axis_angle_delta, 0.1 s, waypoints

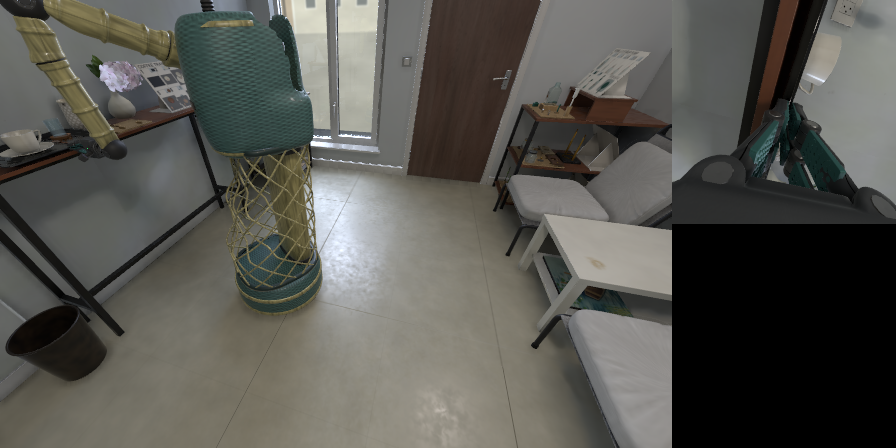R 660 -366 1021, 59 -80 -1, 1 -1 100, 3. Base. Camera 389 1241 1409, -46 -66 -60, -81 58 -3

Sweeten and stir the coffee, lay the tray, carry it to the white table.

position: -1.9 2.6 0.2; rotation: -0.24 -0.69 -0.68 0.5; gripper: 0.0
base: 0.0 0.0 0.0
